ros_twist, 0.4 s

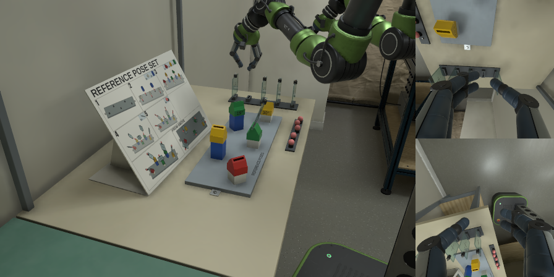R 397 -413 181, -4 9 -99, -99 -10 3, 54, tips 0 -36 145, 12 35 146, -12 35 146. L 552 -57 193, 12 -24 -96, 97 25 6, 19, tips 0 18 146, 12 -17 146, -12 -17 146. Base. Camera -48 1041 550, 51 -72 -47, -82 -57 0

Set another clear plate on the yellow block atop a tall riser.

right_twist: {linear: {x: 0.000, y: -0.001, z: 0.000}, angular: {x: 0.00, y: 0.00, z: 0.00}}
right_gripper: {position: 0.055}
right_thumb: {thumb_x: 0.000, thumb_y: 0.000, thumb_z: 0.000}
right_index: {index_x: 0.000, index_y: 0.000, index_z: 0.000}
right_middle: {middle_x: 0.000, middle_y: 0.000, middle_z: 0.000}
left_twist: {linear: {x: 0.164, y: -0.164, z: -0.077}, angular: {x: -0.14, y: 0.07, z: -0.01}}
left_gripper: {position: 0.019}
left_thumb: {thumb_x: 0.000, thumb_y: 0.000, thumb_z: 0.000}
left_index: {index_x: 0.000, index_y: 0.000, index_z: 0.000}
left_middle: {middle_x: 0.000, middle_y: 0.000, middle_z: 0.000}
cmd_vel: {linear: {x: 0.000, y: 0.000}, angular: {z: 0.000}}
